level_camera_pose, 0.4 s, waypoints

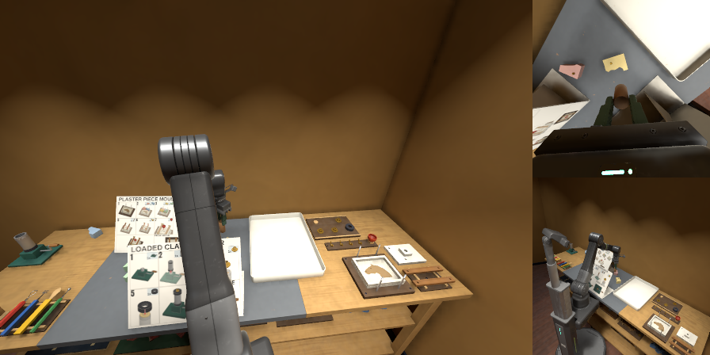R -214 569 661, 0 100 -1, 80 0 -61, 28. Base. Camera 796, 0 45 89, 100 0 0
R446642415500600499580500439028 B500500500

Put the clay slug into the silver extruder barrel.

R446642415500600499580500439020 B527615499
